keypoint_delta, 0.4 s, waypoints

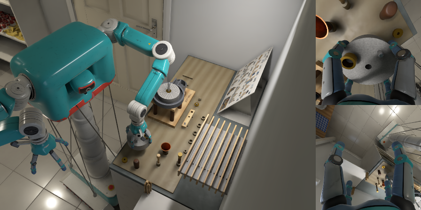R -383 907 525, 0 100 0, 61 0 79, 126, tips 0 -73 123, 72 0 123, 0 72 123, -72 0 123. L -83 1171 795, 0 100 0, -45 0 -89, 111, tips 0 63 124, 62 0 124, 0 -62 124, -62 0 124. Base. Camera 1279, 1 76 65, 100 -1 0

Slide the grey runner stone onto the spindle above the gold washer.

R500500500 L504433507556499499445500497t500457496i439500486m500561486r562500486 B500500500
